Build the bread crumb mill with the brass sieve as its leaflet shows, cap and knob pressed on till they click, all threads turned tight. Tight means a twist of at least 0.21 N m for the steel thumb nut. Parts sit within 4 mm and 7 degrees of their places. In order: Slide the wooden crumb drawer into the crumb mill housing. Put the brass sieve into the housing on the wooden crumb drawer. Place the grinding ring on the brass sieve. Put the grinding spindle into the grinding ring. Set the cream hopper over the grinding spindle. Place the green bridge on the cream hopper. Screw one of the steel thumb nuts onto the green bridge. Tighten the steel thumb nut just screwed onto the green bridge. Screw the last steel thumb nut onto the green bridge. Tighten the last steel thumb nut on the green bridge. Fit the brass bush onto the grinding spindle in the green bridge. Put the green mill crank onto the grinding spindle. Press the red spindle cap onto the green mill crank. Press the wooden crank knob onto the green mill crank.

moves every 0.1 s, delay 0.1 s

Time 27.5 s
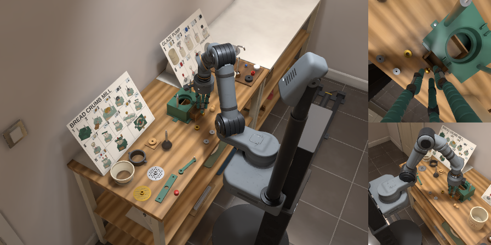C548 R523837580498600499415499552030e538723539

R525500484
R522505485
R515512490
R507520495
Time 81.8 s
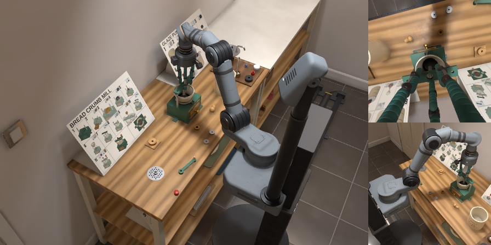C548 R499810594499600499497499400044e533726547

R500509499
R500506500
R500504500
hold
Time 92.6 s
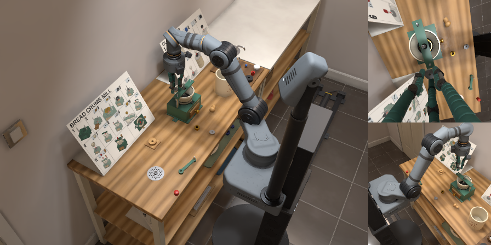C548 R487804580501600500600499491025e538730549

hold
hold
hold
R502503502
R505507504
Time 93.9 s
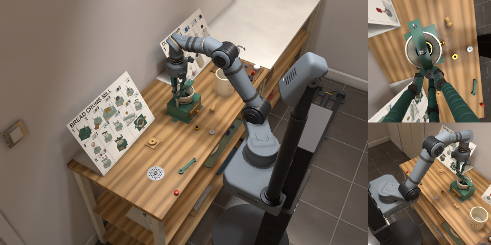C548 R489812581500600500599500484025e540731551

R500502499499553500500
R500502499499554501500
R500502499499555501500
R500502499499555500500
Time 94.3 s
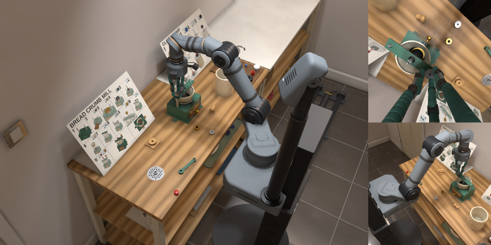C548 R489812581500600500558500419025e540731551

R500502499499555500500e501502502
R500502499499555501500
R500502499499555501500
R500502499499555500500
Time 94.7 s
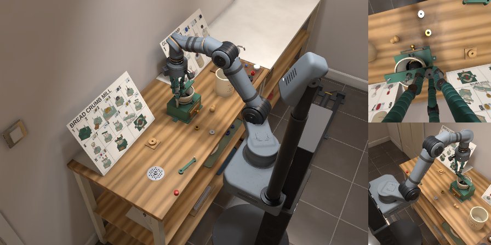C548 R489813581500600499478499402025e540731551

R500502499499556500500
R500502499500555500500
R500502499500555500500e501503501
R500502499499555501500
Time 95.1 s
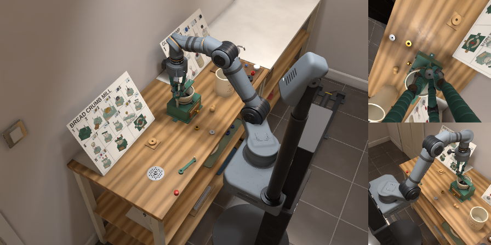C548 R489813581500600499408500460025e540731551

R500502499500555501500
R500502499500555500500
R500502499499555500500
R500502499499555500500
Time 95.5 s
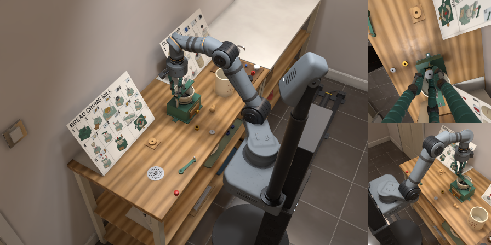C548 R489813581500600499405500531025e540731551

R500502499500555500500
R500502499499555500500
R500502499499556500500
R500502499500555500500e500502501
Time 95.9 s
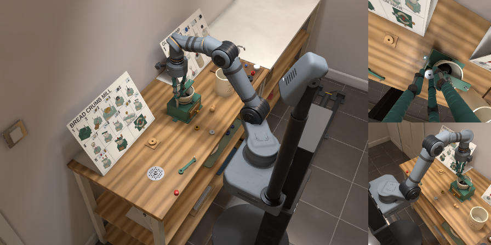C548 R489813581500600499460501591025e539730551

R500502499499555500500
R500503499499555501500
R500503499500555500500
R500503499499552500500
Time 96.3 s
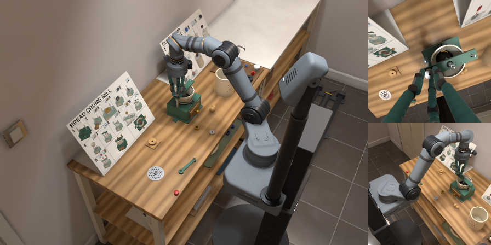C548 R489813581500600500550500587025e539730551

R500503499499532500500
R500502499500511500500
hold
hold
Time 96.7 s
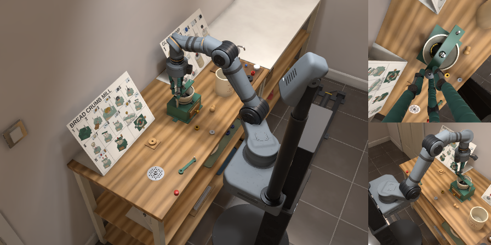C548 R489813581500600500572501569025e539730550

R500503499500500500510
hold
hold
hold
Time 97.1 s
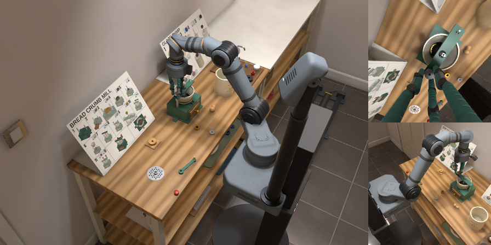C548 R489814581500600499572500569036e539730550

R500499500500497500500
R500499500500477500500
R499500500500456500500
R500500500500447500500
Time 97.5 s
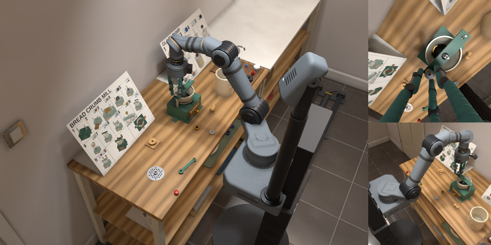C548 R489813581500600499545501590036e539730550

R500499500500446500500
R500499501500446500500e501504503
R500500501500445500500
R501500500500445500500
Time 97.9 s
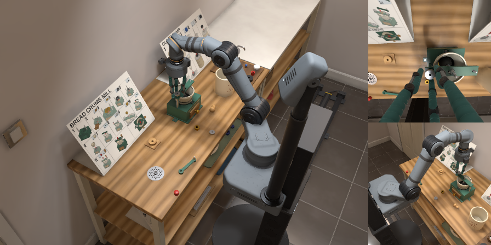C548 R489813581500600499463501593036e540731551

R500500499500446500500
R499500500500446500500
R500500500500445500500
R500500500500446500500
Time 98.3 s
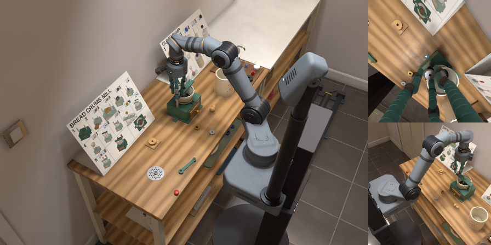C548 R489813581500600499406500535036e540730551

R500500500500446500500
R500500500500445500500
R500500500500445500500
R500500500500446500500e501503502
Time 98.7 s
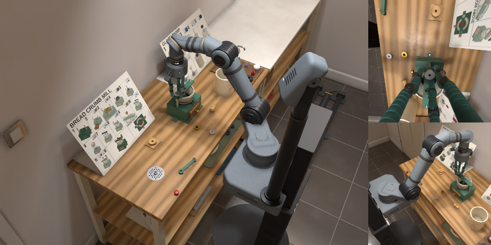C548 R489813581500600499411499454036e540730551

R500500500500446500500
R501500501500446500500
R500500500500445500500
R499500499500445500500
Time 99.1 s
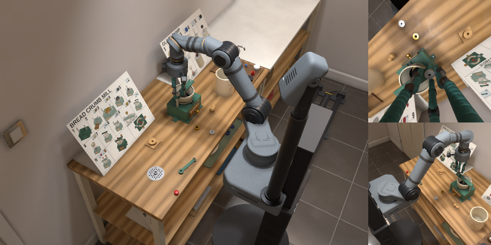C548 R489813581500600499475499403036e540731551

R500499500500446500500
R500499500500446500500
R500500500500445500500
R500500500501445499500
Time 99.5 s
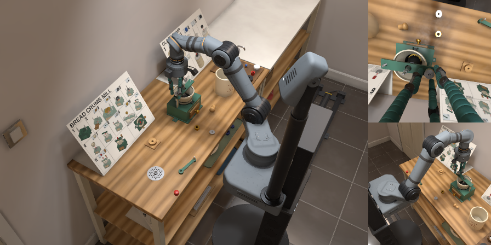C548 R489813581499600499555499417036e540731551

R500500500501446500500e500503501
R500500500500446500500
R501500501500446500500
R500500501500445500500
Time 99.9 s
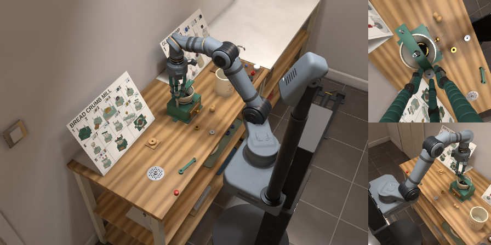C548 R489813581500600499599500485036e540731551

R500500500500449500500
R500499500501469500500
R500499500501490500480
hold
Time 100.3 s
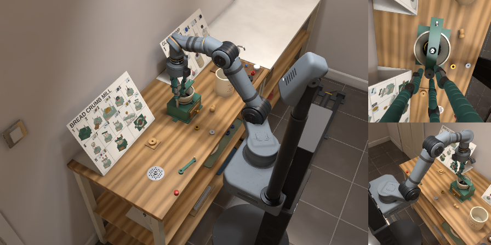C548 R489812581500600499594501533035e540731551

R499501500500500500500
hold
hold
hold
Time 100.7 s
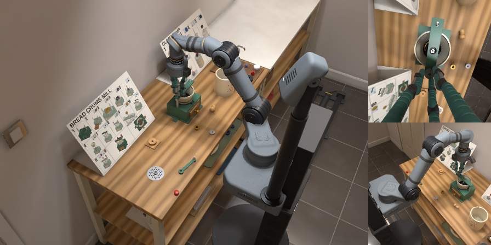C548 R489812581500600499594500533026e540731551

hold
hold
R500500499500504500500
R500500499500525500500
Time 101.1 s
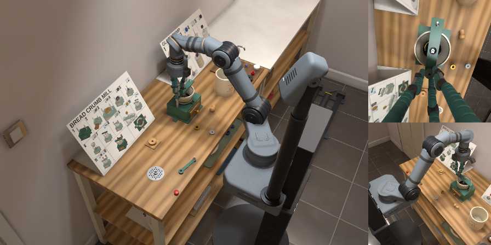C548 R489812581500600500595500531026e540731551

R500500499499547500500
R500500499499556500500e500503502
R500501499500558500500
R500501499500559500500
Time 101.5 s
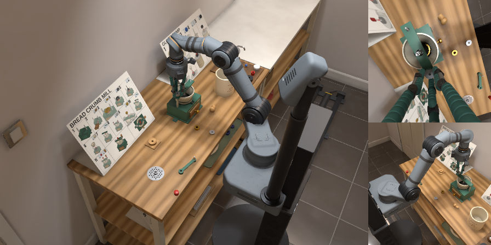C548 R489813581500600500589500454026e540731551

R500501499499559500500
R500501499499558501500
R500501499500558501500
R500501499499559500500
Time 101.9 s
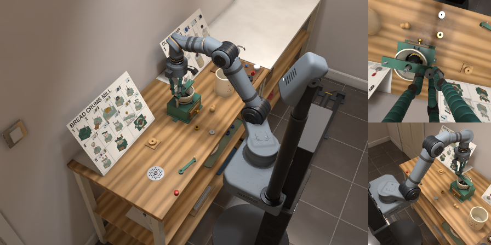C548 R489813581500600500520500402026e540731551

R500501499499559500500e501502502
R500501499500558501500
R500501499500558501500
R500501499500559500500
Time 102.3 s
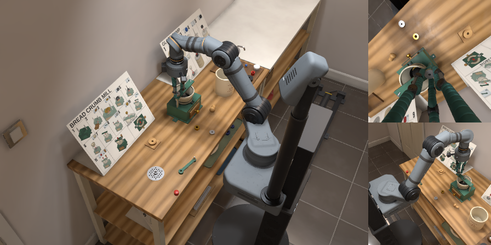C548 R489813581500600500428500431026e540731551

R500501499499559500500
R500501499500558500500
R500501499500558500500e501503501
R500501499500559501500
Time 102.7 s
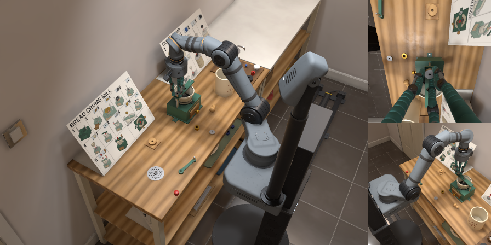C548 R489813581500600499400500502026e540731551

R500501499500559501500
R500501499499558500500
R500501499499558500500
R500501499500558500500
